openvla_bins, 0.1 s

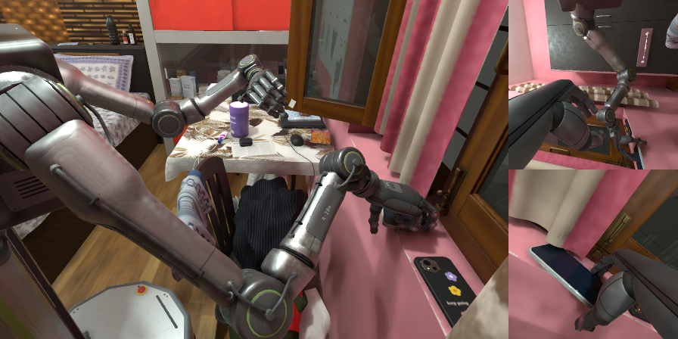R 361 140 697, 29 81 51, 95 -17 -26, 98, tips 18 -2 149, 28 113 150, 7 115 149, -12 48 78, -26 46 71. L 72 -160 787, 65 72 -26, 44 -7 89, 38, tips 18 -28 148, 25 -84 149, 5 -83 149, -15 -84 145, -33 -87 130. Camera 1400, 0 -84 -55

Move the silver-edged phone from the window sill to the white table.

129 124 130 129 130 138 165 128 131 128 128 127 128 128 126 128 128 128 128 128 128 128 128 128 128 128 128 128 84 128 128 128 128 128 128 128 128 128 128 128 128 128 128 128
